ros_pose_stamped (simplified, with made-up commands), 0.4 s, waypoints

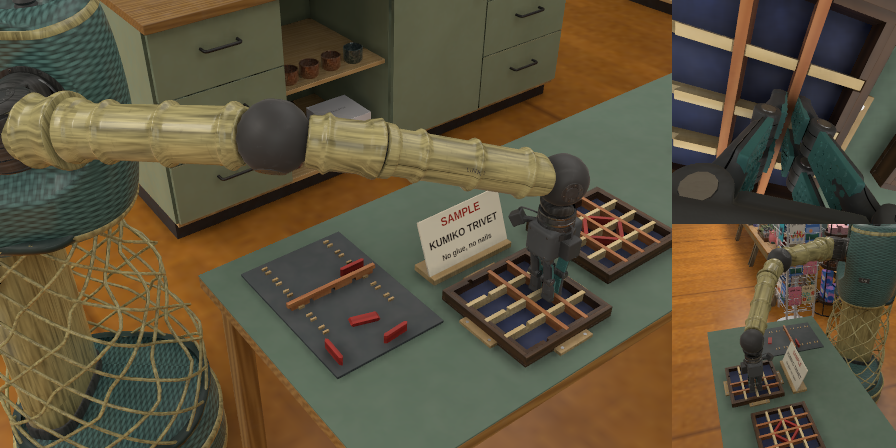R 1024 -286 29, 1 0 -100, 79 62 1, 7. Base. Camera 747 -1398 982, -7 80 -59, 100 7 -3
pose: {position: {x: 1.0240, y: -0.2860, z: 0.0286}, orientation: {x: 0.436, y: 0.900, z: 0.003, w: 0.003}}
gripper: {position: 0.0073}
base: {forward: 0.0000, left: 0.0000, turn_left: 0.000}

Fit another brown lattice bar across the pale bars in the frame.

pose: {position: {x: 1.0243, y: -0.2864, z: 0.0281}, orientation: {x: 0.436, y: 0.900, z: 0.002, w: 0.003}}
gripper: {position: 0.0205}
base: {forward: 0.0001, left: 0.0000, turn_left: 0.000}
